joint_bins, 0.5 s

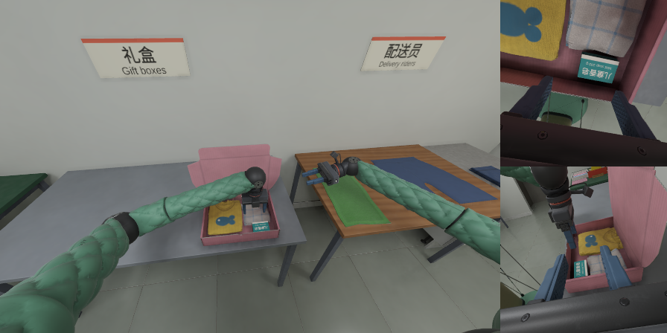R joints 32 63 -42 101 141 -65 -86, 694 -318 292, -4 97 -26, 100 4 0, 44. L joints 53 22 -72 108 57 -102 79, 632 -69 165, 0 0 -100, 1 -100 0, 80. Torso joints 847. Base. Camera 150 -13 818, 78 -6 -62, -8 -100 0

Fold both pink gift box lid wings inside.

132 122 126 117 125 123 126 102 160 139 121 135 160 130 74 160 129 128 128 128
